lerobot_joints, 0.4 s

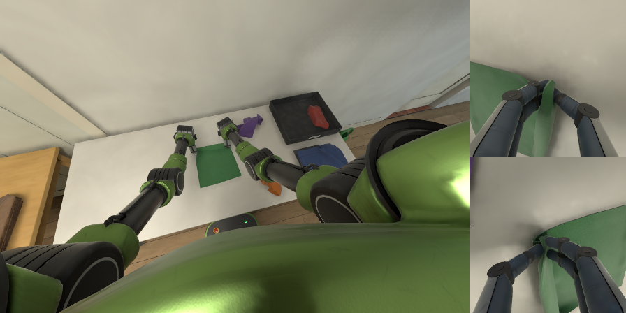R joints -13 30 44 -10 -49 -159, 621 -105 38, -24 1 -97, -97 6 24, 2, tips 0 -14 144, 12 5 145, -12 4 147. L joints -12 33 39 -9 -47 -161, 633 113 37, -24 0 -97, 97 4 -24, 0, tips 0 6 145, 12 -3 147, -12 -2 147. Torso joints 771. Base. Camera 96 -16 955, 42 -11 -90, -26 -97 0
{"right_j1.pos": -12.7, "right_j2.pos": 29.6, "right_j3.pos": 44.2, "right_j4.pos": -9.8, "right_j5.pos": -48.9, "right_j6.pos": -159.3, "right_grip.pos": 1, "right_thumb_x.pos": 0.0, "right_thumb_y.pos": -14.5, "right_thumb_z.pos": 144.0, "right_index_x.pos": 11.5, "right_index_y.pos": 4.6, "right_index_z.pos": 145.2, "right_middle_x.pos": -11.5, "right_middle_y.pos": 4.4, "right_middle_z.pos": 146.8, "left_j1.pos": -11.8, "left_j2.pos": 32.7, "left_j3.pos": 38.7, "left_j4.pos": -9.4, "left_j5.pos": -46.6, "left_j6.pos": -161.1, "left_grip.pos": 0, "left_thumb_x.pos": 0.0, "left_thumb_y.pos": 6.5, "left_thumb_z.pos": 145.2, "left_index_x.pos": 11.5, "left_index_y.pos": -2.5, "left_index_z.pos": 146.7, "left_middle_x.pos": -11.5, "left_middle_y.pos": -2.5, "left_middle_z.pos": 146.9, "t1.pos": 770.7, "forward.pos": 0.0, "left.pos": 0.0, "turn_left.pos": 0.0}

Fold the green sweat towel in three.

{"right_j1.pos": -12.7, "right_j2.pos": 29.6, "right_j3.pos": 44.2, "right_j4.pos": -9.8, "right_j5.pos": -49.0, "right_j6.pos": -159.3, "right_grip.pos": 38, "right_thumb_x.pos": 0.0, "right_thumb_y.pos": -37.1, "right_thumb_z.pos": 145.5, "right_index_x.pos": 11.5, "right_index_y.pos": 32.5, "right_index_z.pos": 146.7, "right_middle_x.pos": -11.5, "right_middle_y.pos": 29.9, "right_middle_z.pos": 146.4, "left_j1.pos": -11.7, "left_j2.pos": 32.7, "left_j3.pos": 38.7, "left_j4.pos": -9.4, "left_j5.pos": -46.6, "left_j6.pos": -161.2, "left_grip.pos": 38, "left_thumb_x.pos": 0.0, "left_thumb_y.pos": 35.6, "left_thumb_z.pos": 145.9, "left_index_x.pos": 11.5, "left_index_y.pos": -32.4, "left_index_z.pos": 147.0, "left_middle_x.pos": -11.5, "left_middle_y.pos": -32.4, "left_middle_z.pos": 147.4, "t1.pos": 770.7, "forward.pos": -0.1, "left.pos": 0.0, "turn_left.pos": 0.0}
